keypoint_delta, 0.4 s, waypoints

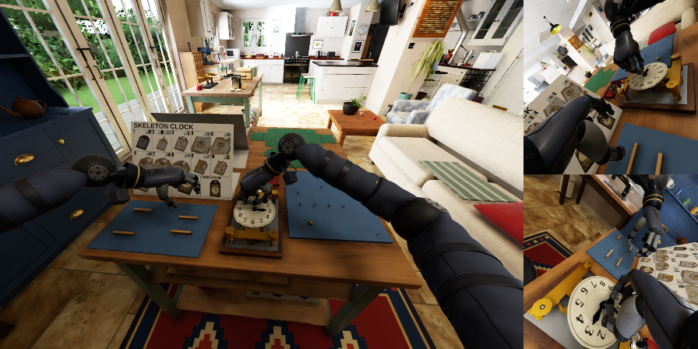R -24 411 392, 0 100 0, -100 0 -4, 3, tips 18 34 106, 18 58 108, 7 45 62, -10 43 55, -22 42 51. L -239 384 397, 20 97 16, -74 26 -62, 60, tips 15 -9 124, 24 -84 125, 6 -84 125, -10 -40 66, -22 -39 59. Base. Camera 512, 0 60 80, 100 0 0

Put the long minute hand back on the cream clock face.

R500506501495500499504500500t500506497i501492496m500500500r500500500l501499501 L500500500503499503497501497t500500500i500500500m500500500r500499499l500500500
